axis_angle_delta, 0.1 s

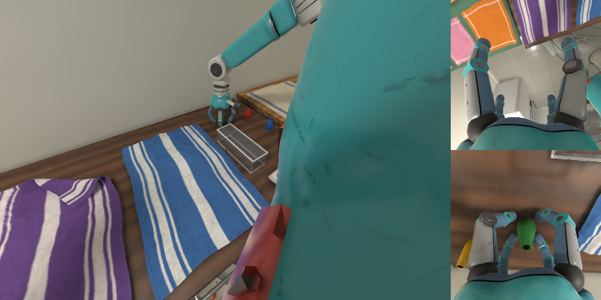R 408 -535 853, 0 1 -100, 91 42 0, 45, tips 0 -29 123, 29 0 123, 0 29 123, -29 0 123. L 405 260 1310, 0 0 -100, 0 -100 0, 126, tips 0 73 123, 73 0 123, 0 -73 123, -73 0 123. Base. Head -60 45. Camera 117 -70 1228, 36 -61 -71, -86 -51 0

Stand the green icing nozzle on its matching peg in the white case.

right position: 0.1 -0.1 0.0; gripper: 3.9; thumb: 0.0 0.5 0.0; index: -0.5 0.0 0.0; middle: 0.0 -0.5 0.0; ring: 0.5 0.0 0.0
left position: 0.0 0.0 0.0
head: 0.1 0.0
